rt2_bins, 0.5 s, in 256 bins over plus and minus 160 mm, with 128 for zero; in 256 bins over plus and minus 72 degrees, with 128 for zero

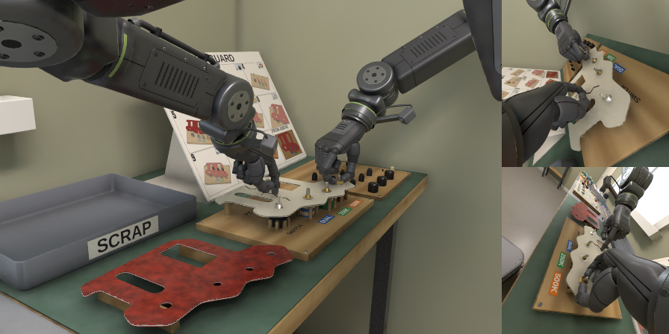R 465 -125 29, 0 6 -100, 1 100 6, 5, tips 15 27 90, 15 53 92, 5 36 61, -8 33 55, -18 33 49. L 473 59 35, 14 0 -99, -38 92 -5, 0, tips 27 -66 80, 24 -92 102, 5 -33 54, -8 -32 50, -19 -32 46. Base. Camera -68 461 273, 78 -57 -26, -59 -81 1

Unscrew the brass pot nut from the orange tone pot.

0 128 129 128 129 128 207 255 129 135 126 129 122 126 128 128 123 128 128 125 129 128 125 128 128 128 128 128 128 254 128 128 128 128 128 128 128 128 128 128 128 128 128 128 128 128 128 128
